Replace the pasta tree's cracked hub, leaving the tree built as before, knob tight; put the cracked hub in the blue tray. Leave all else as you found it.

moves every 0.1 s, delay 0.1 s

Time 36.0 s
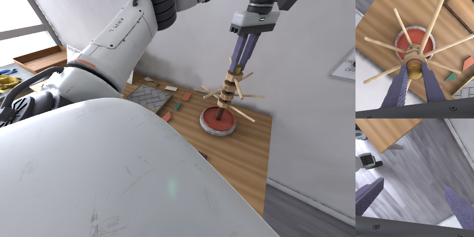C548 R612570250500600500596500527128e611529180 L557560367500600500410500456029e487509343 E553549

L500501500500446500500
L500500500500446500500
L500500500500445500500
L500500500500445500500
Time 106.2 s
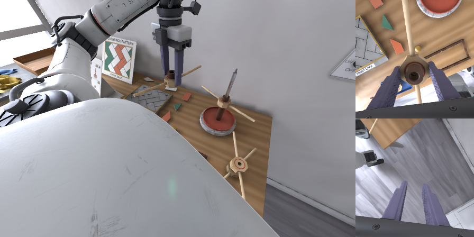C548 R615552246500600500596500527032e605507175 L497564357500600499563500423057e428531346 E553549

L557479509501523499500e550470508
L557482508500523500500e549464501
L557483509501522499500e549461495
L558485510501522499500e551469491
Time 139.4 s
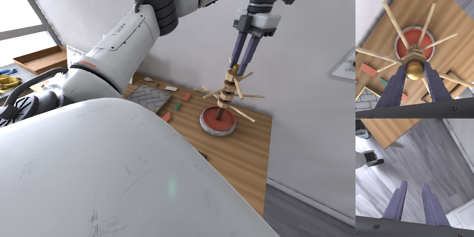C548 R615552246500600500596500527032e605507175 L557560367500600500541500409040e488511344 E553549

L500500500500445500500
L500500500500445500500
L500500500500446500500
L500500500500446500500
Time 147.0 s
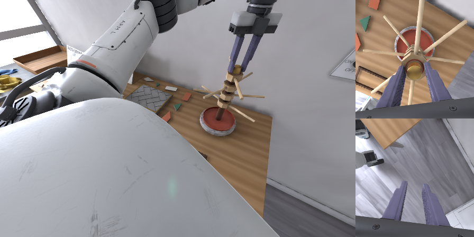C548 R615552246500600500596500527032e605507175 L557560367500600500598500521040e488510343 E553549

L500500500500446500500
L500500500500446500500
L500500500500446500500e500494497
L500500500500449500500
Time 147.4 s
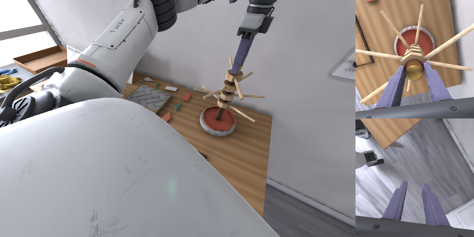C548 R615552246500600500596500527032e605507175 L557560367500600500550500587040e487509343 E553549

L500499500500468500500
hold
hold
L500500499500500500460
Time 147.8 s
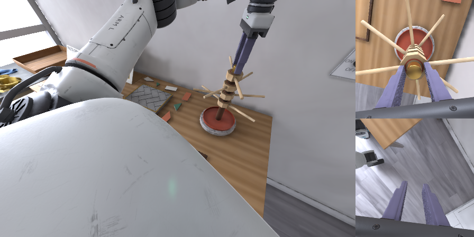C548 R615552246500600500596500527032e605507175 L557560367500600500513500599040e487507342 E553549

hold
L500500500
hold
hold
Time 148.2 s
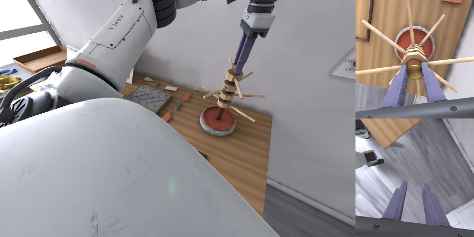C548 R615552246500600500596500527032e605507175 L557560367500600500513500599029e487507342 E553549

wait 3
L500500501500524500500
L500501501499547500500
L500501501500554500500
L500501501500554500500
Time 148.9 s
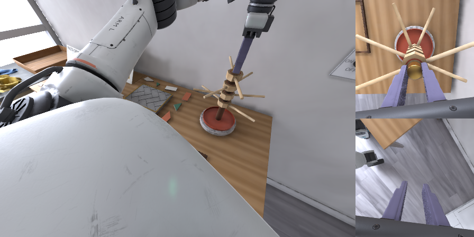C548 R615552246500600500596500527032e605507175 L557560367500600500547500588029e488508343 E553549

L500501501500554500500
L500501501500554500500
L500501501500554500500
L500501501500555500500
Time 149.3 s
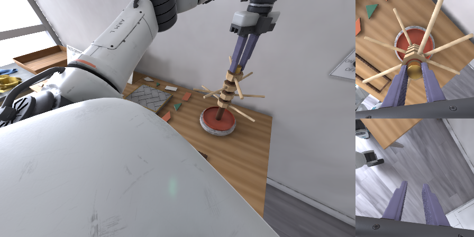C548 R615552246500600500596500527032e605507175 L557560367500600500597500525029e488510343 E553549

L500501501500555500500
L500501501500554500500
L500501501500554500500
L501501501500555500500
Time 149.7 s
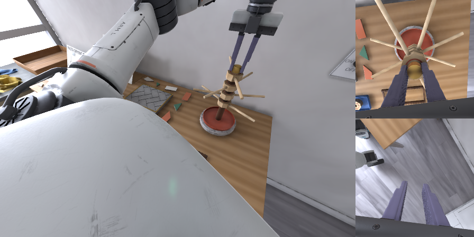C548 R615552246500600500596500527032e605507175 L557560367500600500584500445029e488511344 E553549

L501501501500555500500e501498499
L501501501500554500500
L501501501500554500500
L501501501500555500500
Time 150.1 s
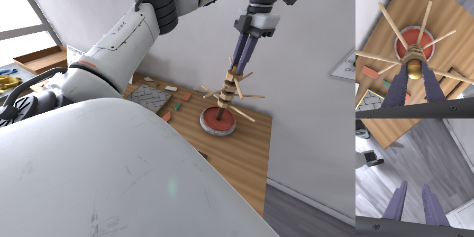C548 R615552246500600500596500527032e605507175 L557560367500600500515500401029e488511344 E553549

L501501501500555500500
L501501501500554500500
L501501501500554500500
L501501501500555500500
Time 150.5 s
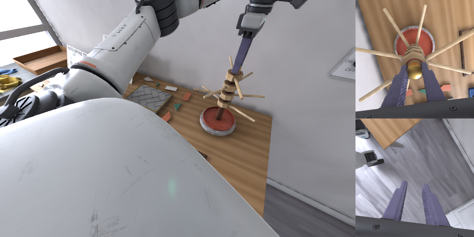C548 R615552246500600500596500527032e605507175 L557560367500600500437500422029e488513344 E553549

L501501500500555500500
L501501500499554500500
L500501500499554500500
L500501500500555500500
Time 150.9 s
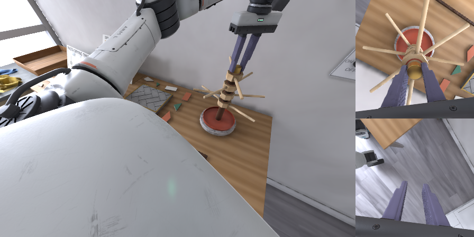C548 R615552246500600500596500527032e605507175 L557560367500600500400500494029e489514344 E553549

L500501500500555500500
L500501500500551500511
L500501500500531500500
L500500501500511500500
